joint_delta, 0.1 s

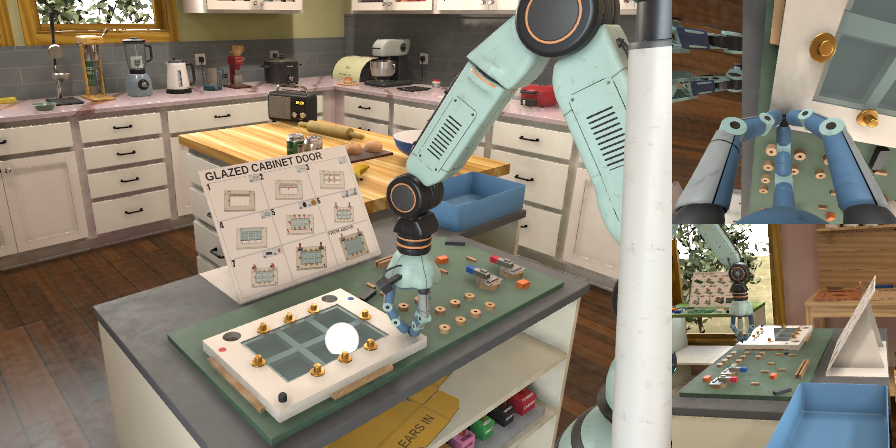R joints -8 16 126 -2 33 29, 355 56 57, -4 0 -100, 94 -33 -3, 8, tips 0 -11 146, 10 6 146, -11 6 146. Torso joints 274. Base. Camera -227 728 586, 71 -60 -35, -64 -77 0

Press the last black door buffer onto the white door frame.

R501509503499488500492t500508496i489494494m510494494 B500500500
